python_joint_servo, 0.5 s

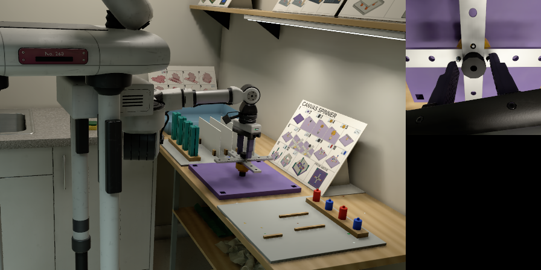R joints -70 94 85 89 86 95 155, 743 244 110, 0 0 -100, -11 99 0, 43. Torso joints 687. Base. Camera -192 -1187 644, 45 85 -27, 89 -45 6
arm.servo_j([-1.230, 1.646, 1.479, 1.549, 1.492, 1.666, 2.701])
arm.gripper.move(0.043)
torso.move(0.687)
base.move(0.000, 0.000, 0.000)

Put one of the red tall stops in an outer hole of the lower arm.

arm.servo_j([-1.111, 1.729, 1.424, 1.522, 1.416, 1.718, 2.480])
arm.gripper.move(0.040)
